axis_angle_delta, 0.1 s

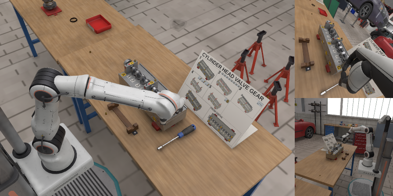R 507 -266 164, 0 -1 -100, 82 57 -1, 0, tips 24 53 155, 26 77 157, 9 64 92, -14 60 82, -31 59 75. Base. Camera -43 -783 1178, 43 49 -76, 75 -66 0

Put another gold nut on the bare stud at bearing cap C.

position: 2.0 0.8 1.4; rotation: 0.08 0.01 1.00 8.8; thumb: 0.1 0.5 -0.2; index: 0.0 -0.3 -0.2; middle: 0.0 0.0 0.0; ring: 0.0 0.0 0.0; little: 0.0 0.0 0.0
base: 0.0 0.0 0.0
